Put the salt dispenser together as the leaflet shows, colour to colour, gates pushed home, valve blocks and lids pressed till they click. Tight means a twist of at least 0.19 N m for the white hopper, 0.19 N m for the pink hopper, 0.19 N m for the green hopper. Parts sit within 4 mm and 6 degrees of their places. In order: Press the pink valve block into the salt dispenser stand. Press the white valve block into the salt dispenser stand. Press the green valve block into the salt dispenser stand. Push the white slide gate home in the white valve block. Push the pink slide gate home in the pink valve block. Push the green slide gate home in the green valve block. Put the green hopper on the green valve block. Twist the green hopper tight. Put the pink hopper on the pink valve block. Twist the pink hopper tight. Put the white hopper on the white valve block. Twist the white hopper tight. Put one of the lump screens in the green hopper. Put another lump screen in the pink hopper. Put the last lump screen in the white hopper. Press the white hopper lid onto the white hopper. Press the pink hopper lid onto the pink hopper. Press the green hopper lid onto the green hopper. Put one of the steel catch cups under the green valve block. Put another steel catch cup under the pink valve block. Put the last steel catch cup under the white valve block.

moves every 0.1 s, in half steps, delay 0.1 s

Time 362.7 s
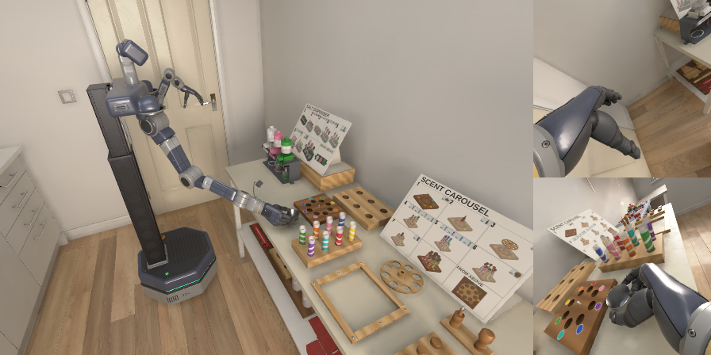C531 R521688486583542537541500409033t515513624i515579625m506544574r490540565l479539559e400661529 L369618700500600500409500459096t515512623i521394624m504394625r487393622l472396602e298628698

Rt500501500i500498500
Rt501506500i501493500m500500499r500501499l500500499
Rt501511499i501489499m500500497r500500497l500500497
R498490500t501513499i501488499r500500497l501500497
R498474500t501515498i501486498m500500497r500500497
R491468523m500500497r500500497l501501497
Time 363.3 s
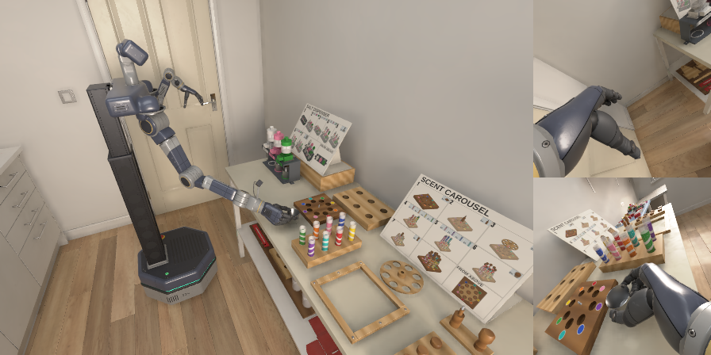C531 R521686486583542537541500409031t515515624i515578626m506544571r490540562l479539556e400661530 L369618700500600500409500459096t515512623i521394624m504394625r487393622l472396602e298628698

R477478559500498500500m500500497
R467488584500496500500m500500497r500500497l500500498
R463494595500496500500m500500497r500501497l500500498
R462498598500496500500
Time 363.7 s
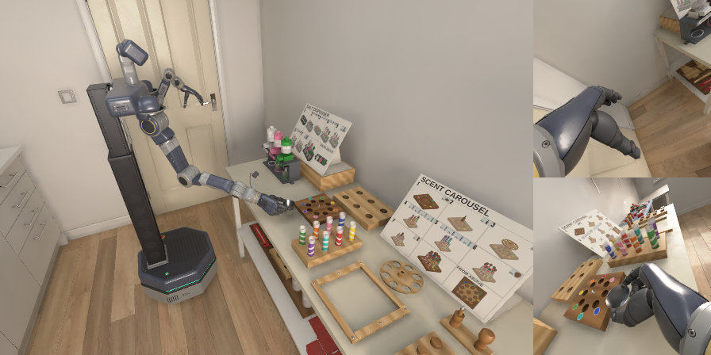C531 R514683503582543538543500410031t515515624i515578626m506544567r490540559l479539553e391665541 L369618700500600500409500459096t515512623i521394624m504394625r487393622l472396602e298628698

R464498597502496500500m500500497r500501498l500501498
R464498597502496500500
R464500599500496500500
R464500599500494500500t500513498m500501498r499501499l500501499
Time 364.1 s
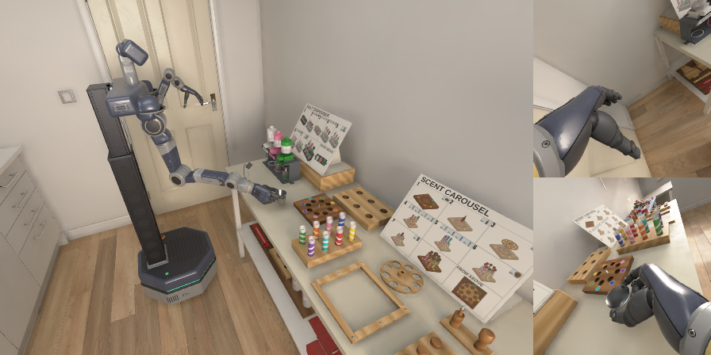C531 R506683524581543540545500411031t515515624i515578626m506544564r490541557l479540552e377668547 L369618700500600500409500459096t515512623i521394624m504394625r487393622l472396602e298628698

R464500597
R462500598502496500500
R464498597502494500500r500502499l500501500
R464498597
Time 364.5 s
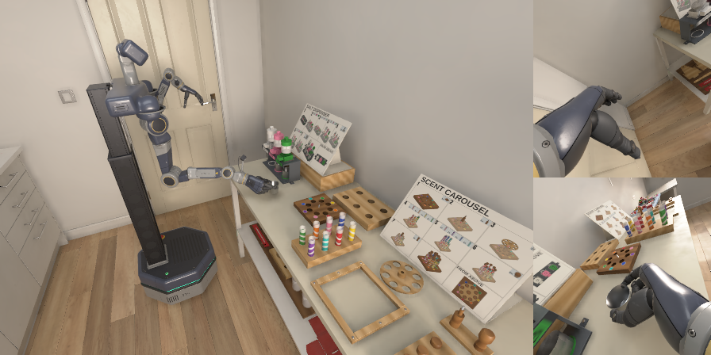C531 R498682546579543543548500412032t514515624i515578626m506545562r490542556l478542551e366669545 L369618700500600500409500459096t515512623i521394624m504394625r487393622l472396602e298628698

R464500597500496500500
R464500597500496500500
R464500597502496500500
R464498597502494500500
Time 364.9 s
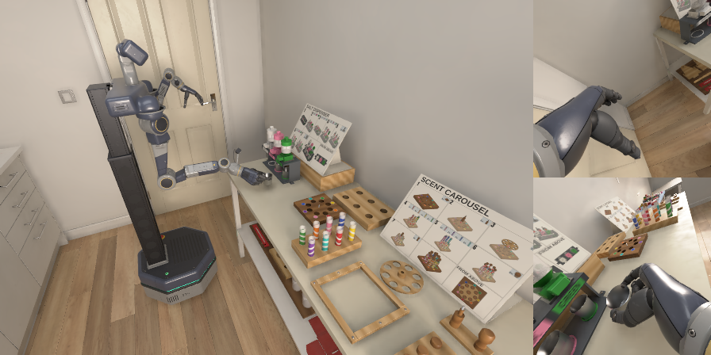C531 R489682568578543545550500414032t514515624i515578626m506545562r490543555l478542551e363669540 L369618700500600500409500459096t515512623i521394624m504394625r487393622l472396602e298628698

R463500595
R463500595500496500500
R464498597500494500500
R464500597
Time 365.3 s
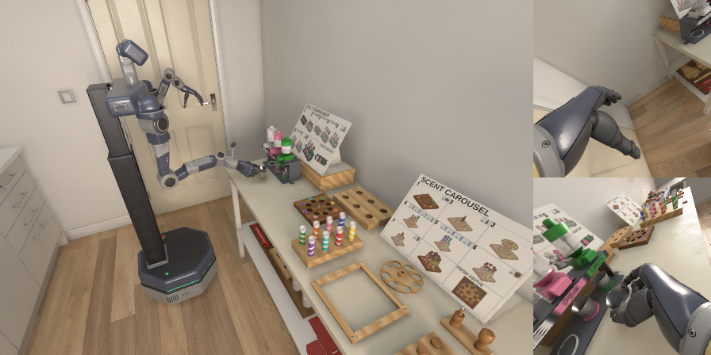C531 R481682590577543548553500415032t514515624i515578626m506545562r490543555l478542551e365669543 L369618700500600500409500459096t515512623i521394624m504394625r487393622l472396602e298628698

R463500595502496500500
R480500587
R506500575500496500500
R522500556
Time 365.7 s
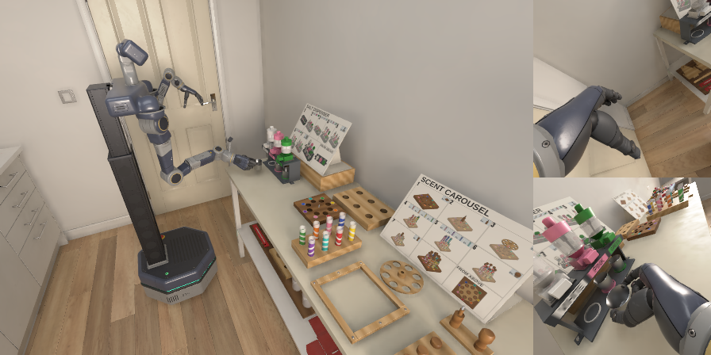C531 R477682610576542550555500417032t514515624i515578626m506545562r490543555l478542551e369668552 L369618700500600500409500459096t515512623i521394624m504394625r487393622l472396602e298628698

R529502534
R525500517
R511498503
hold
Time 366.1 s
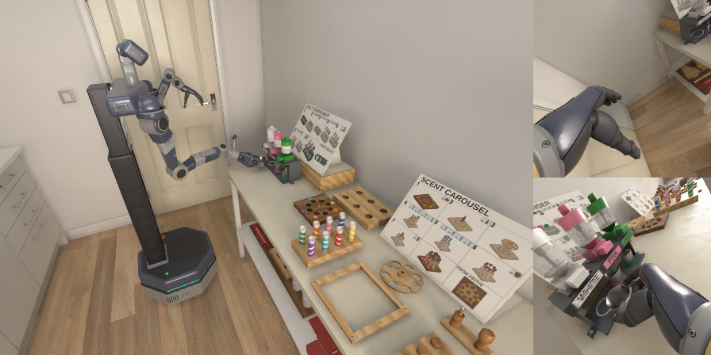C531 R482683616575542550556500417032t514515624i515578626m506545562r490543555l478542551e372666559 L369618700500600500409500459096t515512623i521394624m504394625r487393622l472396602e298628698

hold
hold
R500500498
R502500500
R510500506
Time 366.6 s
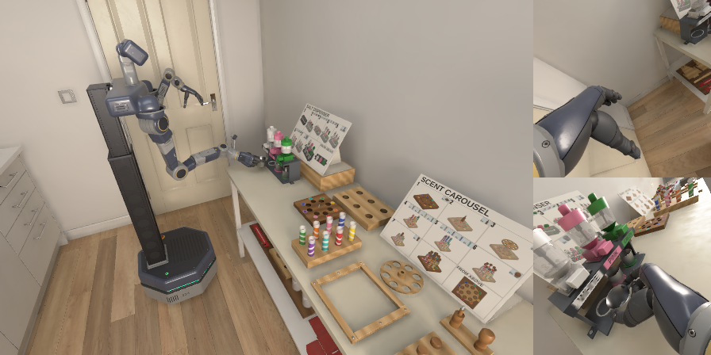C531 R482683616575542551556500417032t514515624i515578626m506545562r490543555l478542551e372666559 L369618700500600500409500459096t515512623i521394624m504394625r487393622l472396602e298628698

R519502512502500500500
R531504517
R536504522502500500500
R537502524t502513499
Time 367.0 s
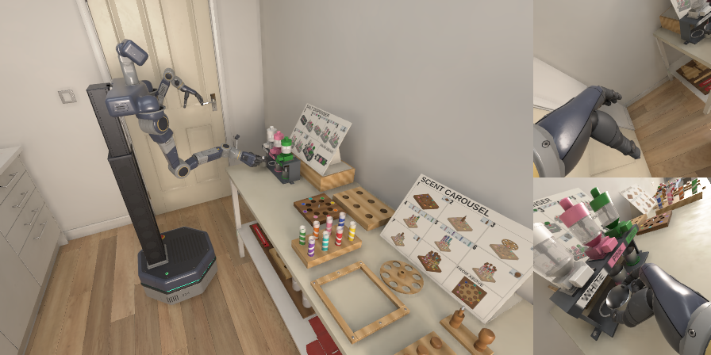C531 R488684619575542551556500417032t514515624i515578626m506545562r490543555l478542551e377664565 L369618700500600500409500459096t515512623i521394624m504394625r487393622l472396602e298628698

R536500522502500500500
R536500522
R536500520
R529502516
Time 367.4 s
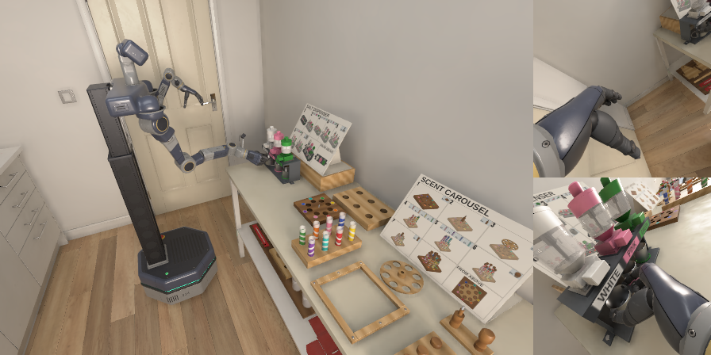C531 R496684625575541551556501417032t515515624i515578625m506545562r490543555l478542551e384660572 L369618700500600500409500459096t515512623i521394624m504394625r487393622l472396602e298628698

R519506510
R509508504
R502506500
R498504499
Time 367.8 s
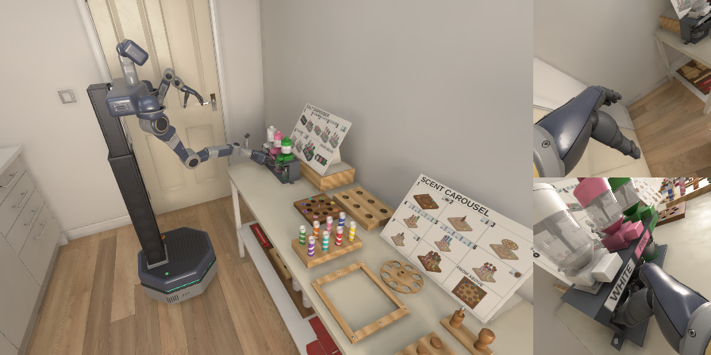C531 R500686627575541551556501417032t515515624i515578625m506545562r490543555l478542551e387658574 L369618700500600500409500459096t515512623i521394624m504394625r487393622l472396602e298628698

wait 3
Rt500507499i500493499
Rt499500500i499500500
Rt500498500i500502500
Rt500497500i500503500
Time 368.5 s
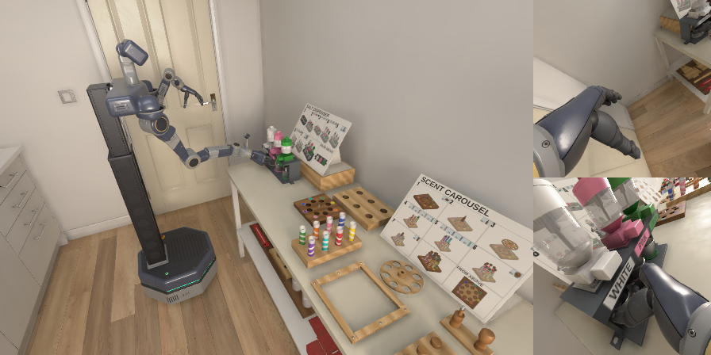C531 R500686628575541551556501417033t515513624i514579625m506545562r490543555l478542551e387658574 L369618700500600500409500459096t515512623i521394624m504394625r487393622l472396602e298628698

Rt500497500i500504500
Rt500494500i500506500m500499503r500499502l500499501
Rm500499507r500496504l501498505
Rt500497500m500499509r500499505l500499503
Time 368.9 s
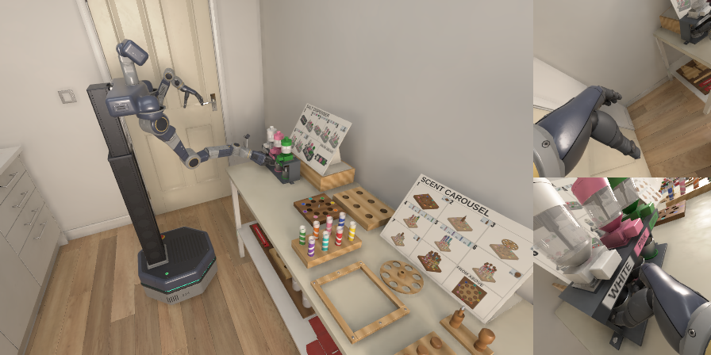C531 R500687627575541551556501417041t515509625i514585626m506544564r490542557l478541552e387658574 L369618700500600500409500459096t515512623i521394624m504394625r487393622l472396602e298628698

Rr500499503l501499505
Rm500500504r500501504l501499504
R492498494m500500503r500500504
R478496485l500499502
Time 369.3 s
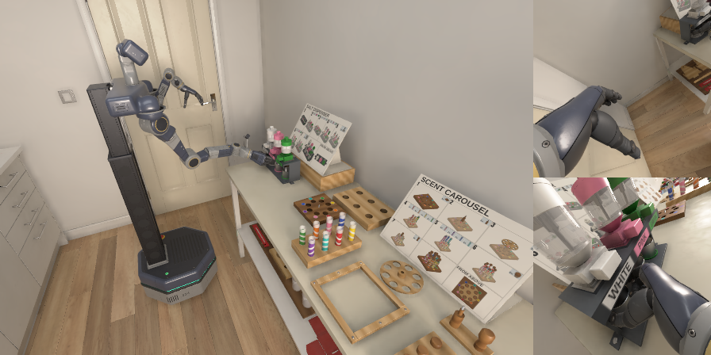C531 R500687627575541551556501417042t515508625i515586625m506543572r490541562l479540558e387658574 L369618700500600500409500459096t515512623i521394624m504394625r487393622l472396602e298628698

R465496475r500500502
R457498467l500500501
R452498464r500499501
R450498465r500499501
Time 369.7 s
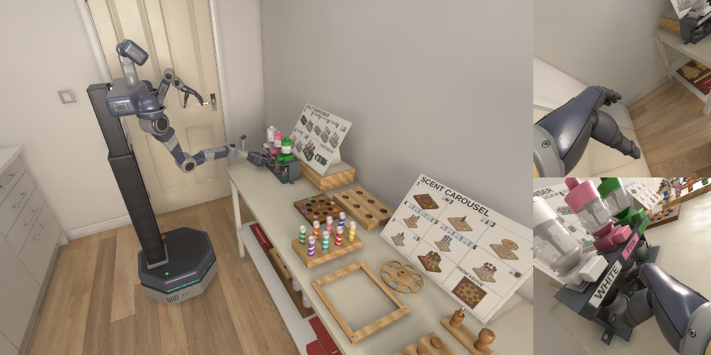C531 R492686622575541551556501417043t515507625i515586625m506543574r490541565l478539559e378663566 L369618700500600500409500459096t515512623i521394624m504394625r487393622l472396602e298628698

R451482469
R454454472
R459430477
R462414480
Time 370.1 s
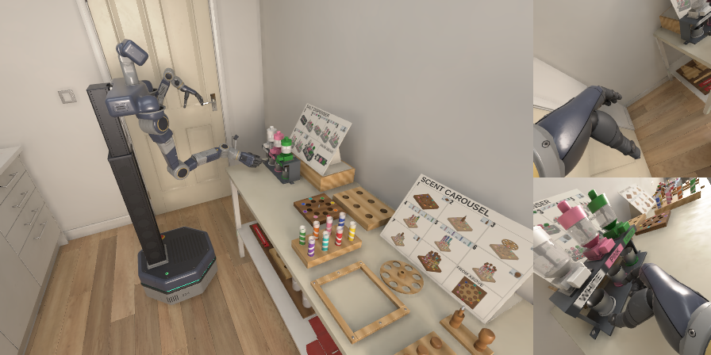C531 R481680615575541551556501417043t515507625i515586625m506543574r490540566l478539559e372667557 L369618700500600500409500459096t515512623i521394624m504394625r487393622l472396602e298628698

R465406484
R468404485
R474418486
R481442490
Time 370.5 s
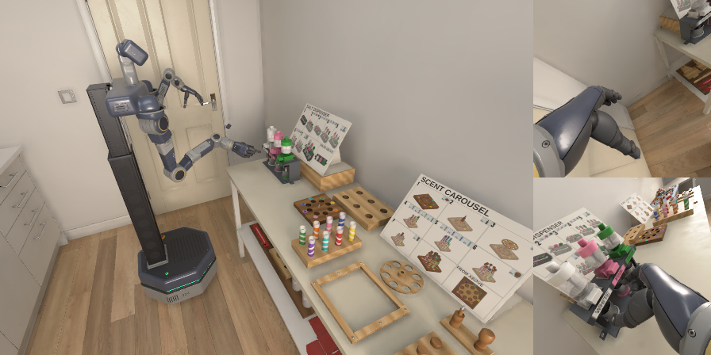C531 R474659612575541551556501417043t515507625i515586625m506543574r490540566l478539559e370667556 L369618700500600500409500459096t515512623i521394624m504394625r487393622l472396602e298628698

R488466495
hold
hold
hold
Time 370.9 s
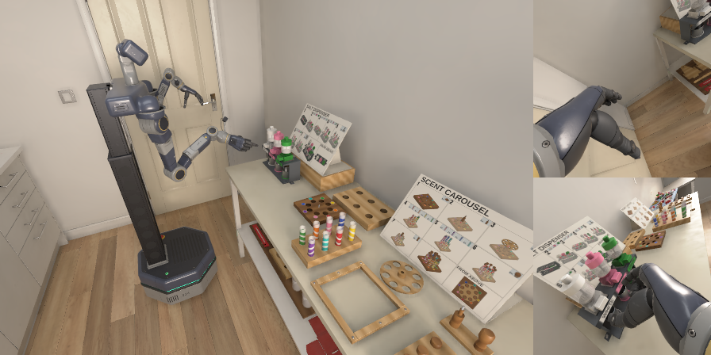C531 R472653611575541551556501417043t515507625i515586625m506543574r490540566l478539559e370667556 L369618700500600500409500459096t515512623i521394624m504394625r487393622l472396602e298628698

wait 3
R499498494
hold
R501500496
hold
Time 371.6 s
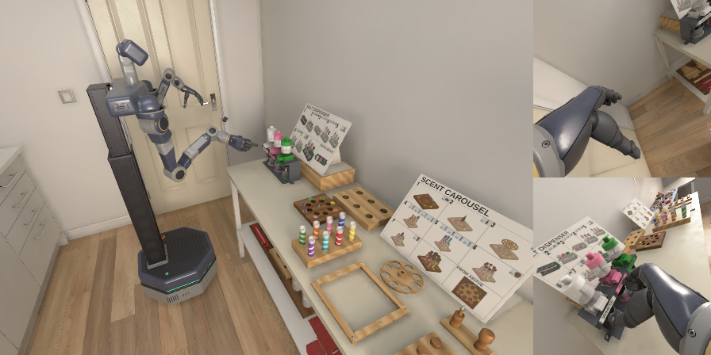C531 R472653611575541551556501417043t515507625i515586625m506543574r490540566l478539559e370667556 L369618700500600500409500459096t515512623i521394624m504394625r487393622l472396602e298628698

hold
hold
hold
hold
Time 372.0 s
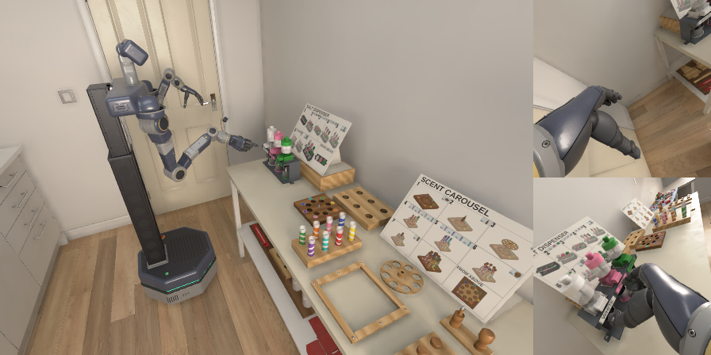C531 R472654611575541551556501417043t515507625i515586625m506543574r490540566l478539559e370667556 L369618700500600500409500459096t515512623i521394624m504394625r487393622l472396602e298628698

hold
hold
hold
hold
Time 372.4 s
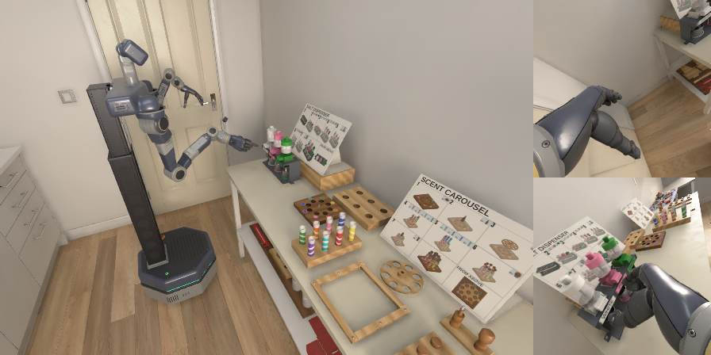C531 R472654611575541551556501417043t515507625i515586625m506543574r490540566l478539559e370667556 L369618700500600500409500459096t515512623i521394624m504394625r487393622l472396602e298628698

done
